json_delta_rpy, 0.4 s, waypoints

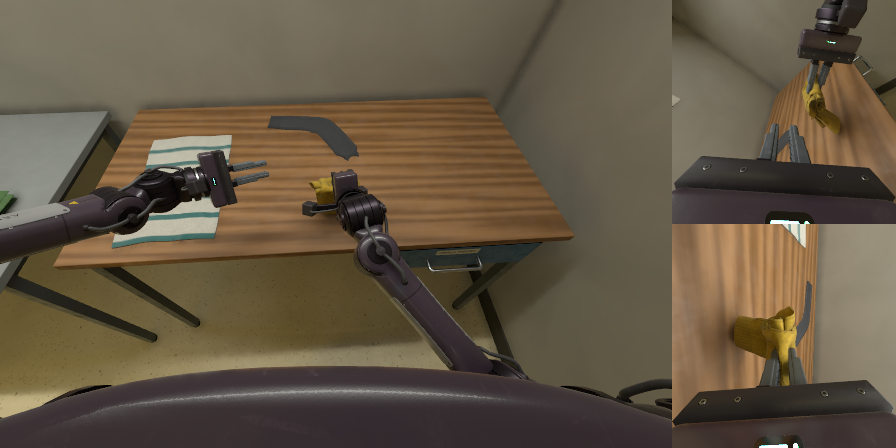R 584 1 959, 81 21 -54, 53 12 84, 11. L 577 171 1026, 49 -85 -19, -55 -13 -83, 14. Base. Head 0 56. Camera 125 2 1476, 56 0 -83, 0 -100 0

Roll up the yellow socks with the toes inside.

{"right": {"position": {"x": 12.8, "y": -3.3, "z": -60.0}, "rotation": {"roll": -2.6, "pitch": 2.5, "yaw": -1.6}, "grip": 0.06}, "left": {"position": {"x": -1.5, "y": 5.2, "z": 2.8}, "rotation": {"roll": 0.0, "pitch": 0.0, "yaw": -0.1}}, "base": {"forward": 0.2, "left": -0.2, "turn_left": 0.0}, "head": {"pan": 0.1, "tilt": 0.1}}
